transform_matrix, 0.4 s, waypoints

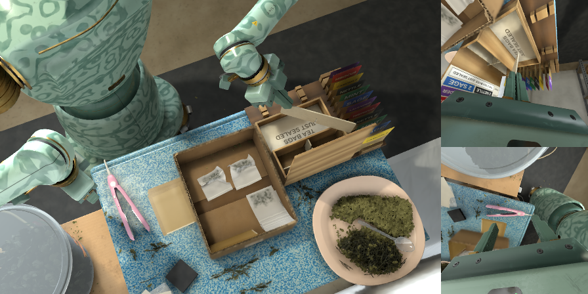R 394 -252 214, -6 0 -100, -100 -8 6, 72. L 567 216 151, 55 27 -79, -44 90 0, 1. Base. Camera 795 -219 1147, -25 23 -94, 72 69 -2
right matrix: 0.076 -0.996 -0.055 0.394 -0.997 -0.076 -0.001 -0.252 -0.004 0.055 -0.998 0.214; gripper: 0.072
left matrix: -0.711 -0.442 0.547 0.567 -0.348 0.897 0.272 0.216 -0.611 0.002 -0.792 0.151; gripper: 0.001
base: 0.000 0.000 0.000

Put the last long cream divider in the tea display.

right matrix: 0.076 -0.995 -0.057 0.393 -0.997 -0.076 0.001 -0.252 -0.006 0.057 -0.998 0.214
left matrix: -0.455 -0.815 0.357 0.610 -0.640 0.579 0.505 0.156 -0.619 0.002 -0.786 0.148; gripper: 0.000
